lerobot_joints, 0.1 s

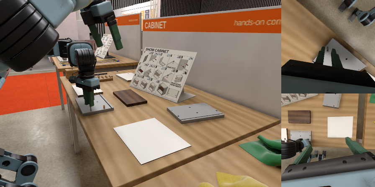R joints 152 61 -78 111 104 -103 41, 472 -299 1094, 33 7 -94, 21 -98 0, 110. L joints 124 -2 -92 89 90 -88 -64, 437 -96 820, 0 1 -100, -42 91 0, 22. Torso joints 305. Base. Camera 273 -886 1139, 45 83 -33, 88 -48 1
{"right_j1.pos": 152.0, "right_j2.pos": 60.6, "right_j3.pos": -78.1, "right_j4.pos": 110.8, "right_j5.pos": 104.0, "right_j6.pos": -103.5, "right_j7.pos": 41.3, "right_grip.pos": 100, "left_j1.pos": 123.8, "left_j2.pos": -2.0, "left_j3.pos": -92.1, "left_j4.pos": 89.2, "left_j5.pos": 90.1, "left_j6.pos": -88.3, "left_j7.pos": -64.0, "left_grip.pos": 20, "t1.pos": 305.0, "forward.pos": 0.0, "left.pos": 0.0, "turn_left.pos": 0.0}

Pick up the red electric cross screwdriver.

{"right_j1.pos": 152.0, "right_j2.pos": 60.6, "right_j3.pos": -78.1, "right_j4.pos": 110.7, "right_j5.pos": 104.0, "right_j6.pos": -103.5, "right_j7.pos": 41.3, "right_grip.pos": 100, "left_j1.pos": 125.4, "left_j2.pos": -1.9, "left_j3.pos": -90.2, "left_j4.pos": 89.1, "left_j5.pos": 91.7, "left_j6.pos": -90.2, "left_j7.pos": -64.1, "left_grip.pos": 20, "t1.pos": 305.0, "forward.pos": 0.0, "left.pos": -0.1, "turn_left.pos": 0.0}
